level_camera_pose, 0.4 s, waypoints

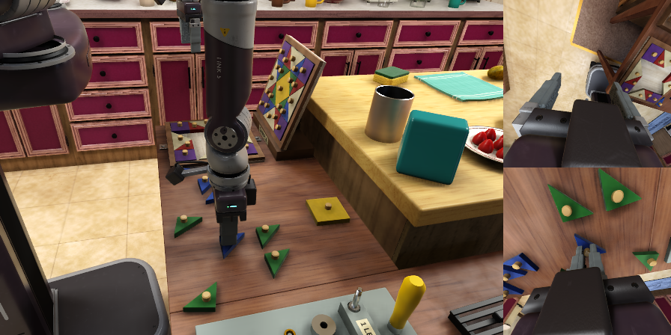R -20 475 486, 1 100 0, 17 0 -99, 12. L -173 305 1133, 1 100 0, 42 0 -91, 94. Base. Camera 502, 3 55 83, 100 -5 0
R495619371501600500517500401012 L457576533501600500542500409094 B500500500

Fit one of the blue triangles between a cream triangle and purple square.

R495616372500600500517500401000 L457576534500600500542500409094
